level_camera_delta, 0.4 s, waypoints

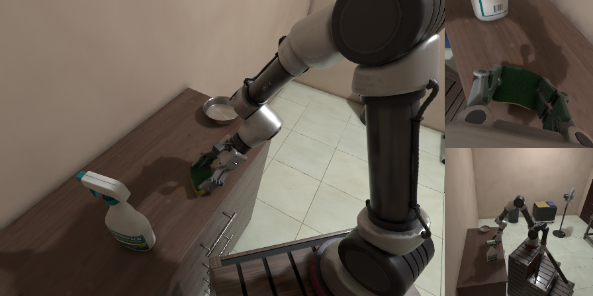R -36 623 446, -66 73 -19, -29 -1 96, 73. Camera 659, 2 74 67, 100 -3 0

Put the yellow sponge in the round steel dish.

R507501491499500499498
